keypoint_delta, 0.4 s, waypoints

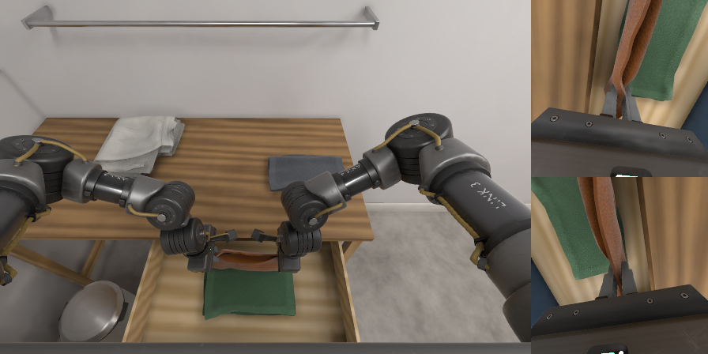R 44 688 248, -14 98 15, 1 -15 99, 9. L -145 688 249, 14 98 15, -1 15 -99, 10. Base. Head 0 52. Camera 1520, 0 79 61, 100 0 0

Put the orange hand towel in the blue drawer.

R499558429501496527500496508 L500558430499498522499496513
